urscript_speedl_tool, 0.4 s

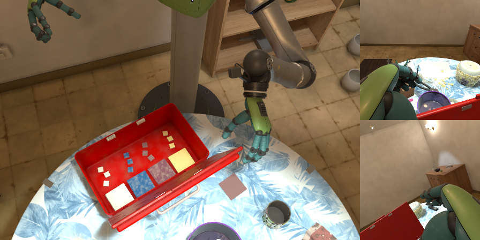R -292 782 713, 75 37 -56, -47 -30 -83, 96, tips 15 -12 123, 21 106 124, 4 106 125, -13 107 122, -28 104 102. L 181 894 406, -48 76 -45, -55 14 82, 75, tips 15 -2 124, 21 -92 126, 4 -92 125, -13 -93 122, -27 -93 108. Camera 1310, 3 88 48, 100 -4 0

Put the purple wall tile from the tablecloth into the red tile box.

speedl(in_tool([0.000, 0.000, 0.000, 0.00, 0.00, 0.00]), a=5) # right
rq_move(0) # right
set_thumb([0.000, 0.000, 0.000]) # right
set_index([0.000, 0.000, 0.000]) # right
set_middle([0.000, 0.000, 0.000]) # right
set_ring([0.000, 0.000, 0.000]) # right
set_little([0.000, 0.000, 0.000]) # right
speedl(in_tool([-0.219, 0.026, -0.022, -0.07, -0.02, -0.07]), a=5) # left
rq_move(19) # left
set_thumb([0.002, 0.018, 0.000]) # left
set_index([0.000, -0.018, 0.000]) # left
set_middle([0.000, -0.018, 0.000]) # left
set_ring([0.000, -0.018, 0.000]) # left
set_little([-0.001, -0.011, -0.006]) # left
